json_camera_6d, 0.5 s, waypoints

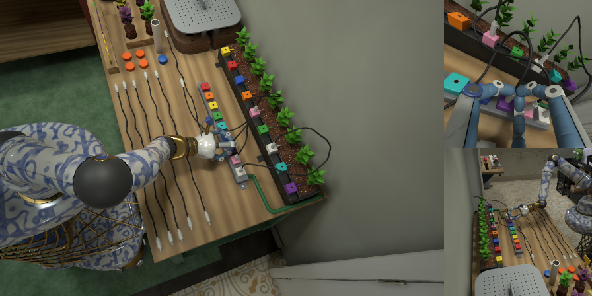R 41 -14 949, 86 -6 51, 30 87 -39, 3, tips 0 -15 134, 6 2 135, -6 6 131. Base. Camera 929, 9 -41 -90
{"arm": {"position": [0.041, -0.014, 0.949], "rotation": [0.425, -0.486, -0.764, 0.297, 0.872, -0.390], "gripper": 0.003, "thumb": [0.000, -0.015, 0.134], "index": [0.006, 0.002, 0.135], "middle": [-0.006, 0.006, 0.131]}, "base": [0.000, 0.000, 0.000]}

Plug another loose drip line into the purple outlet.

{"arm": {"position": [0.040, -0.012, 0.948], "rotation": [0.434, -0.490, -0.756, 0.296, 0.870, -0.394], "gripper": 0.000, "thumb": [0.000, -0.004, 0.127], "index": [-0.010, -0.007, 0.123], "middle": [0.001, 0.000, 0.125]}, "base": [0.000, 0.000, 0.000]}
